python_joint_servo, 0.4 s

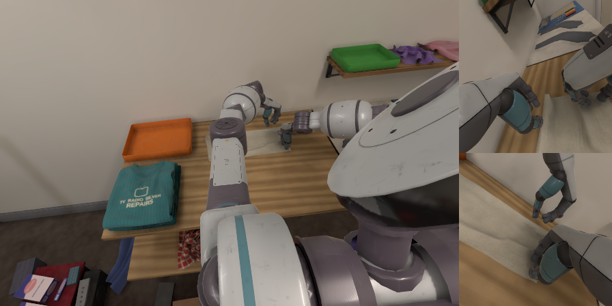R joints 109 33 -109 87 47 -51 74, 853 -100 801, -1 -1 -100, 100 3 -1, 13, tips 21 41 153, 30 74 154, 6 75 154. L joints 104 3 -88 26 109 -52 -48, 987 -46 851, -1 1 -100, -50 86 2, 22, tips 22 -37 153, 30 -79 154, 6 -79 154. Torso joints 455. Base. Camera -30 212 1660, 71 -1 -71, -8 -99 -6
right.servo_j([1.903, 0.570, -1.899, 1.518, 0.820, -0.897, 1.300])
right.gripper.move(0.013)
right.move_thumb(0.021, 0.041, 0.153)
right.move_index(0.030, 0.074, 0.154)
right.move_middle(0.006, 0.075, 0.154)
left.servo_j([1.807, 0.053, -1.533, 0.454, 1.910, -0.914, -0.830])
left.gripper.move(0.022)
left.move_thumb(0.022, -0.037, 0.153)
left.move_index(0.030, -0.079, 0.154)
left.move_middle(0.006, -0.079, 0.154)
torso.move(0.455)
base.move(0.000, 0.000, 0.000)

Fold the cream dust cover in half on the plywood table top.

right.servo_j([1.904, 0.570, -1.900, 1.517, 0.821, -0.897, 1.298])
right.gripper.move(0.014)
right.move_index(0.030, 0.074, 0.155)
right.move_middle(0.006, 0.075, 0.155)
left.servo_j([1.804, 0.060, -1.616, 0.521, 1.924, -0.830, -0.728])
left.move_thumb(0.022, -0.036, 0.153)
left.move_index(0.030, -0.080, 0.155)
